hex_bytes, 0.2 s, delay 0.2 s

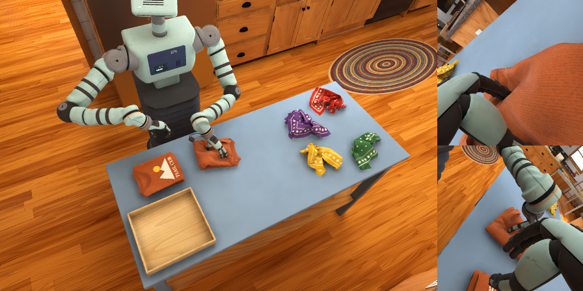R -239 1096 810, 0 100 1, 97 0 23, 33, tips 12 16 104, 18 62 105, 3 63 105. L 20 1238 804, 0 100 0, -86 0 50, 79, tips 15 6 103, 18 -81 106, 4 -90 106. Base. Camera 2098, 2 82 57, 100 -3 0

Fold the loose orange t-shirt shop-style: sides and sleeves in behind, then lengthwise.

7FA8018038008008009548008008008008008008008008008068037307EE80D85D04B7F482780D800800800800800800800800800
